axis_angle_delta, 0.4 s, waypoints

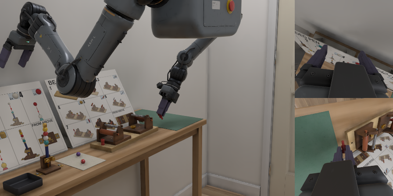R 354 -287 69, 13 54 -83, -4 84 54, 12. L 614 291 344, 48 21 -85, 26 -96 -8, 94. Base. Camera -584 1007 464, 61 -77 -20, -79 -61 -2

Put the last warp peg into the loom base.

right position: 1.0 2.5 0.7; rotation: 0.03 -0.88 0.47 24.9; gripper: 0.0
left position: 0.0 0.0 0.0
base: 0.0 0.0 0.0
